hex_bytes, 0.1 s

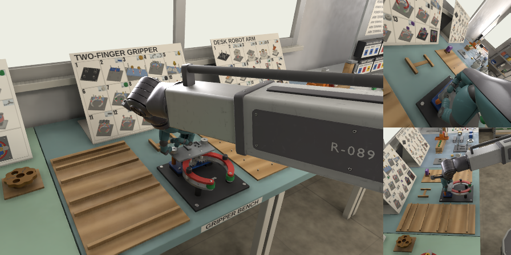R -30 445 677, -1 100 1, 63 0 78, 0, tips 18 33 104, 18 62 104, 7 33 71, -8 29 65, -18 31 58. Base. Camera 510, 2 48 88, 100 -5 0

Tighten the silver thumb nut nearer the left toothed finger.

8047FF7FA8017FCA9BFEF800800800800800800800800800800800800800800800800800800
